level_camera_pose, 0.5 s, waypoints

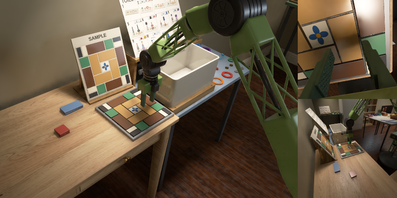R 74 835 1049, -1 100 0, 71 0 70, 49. Base. Camera 890, 6 61 79, 100 -10 0
R519709512499600500571500570049 B500500500

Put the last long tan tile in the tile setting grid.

R520698506500600500571500570102
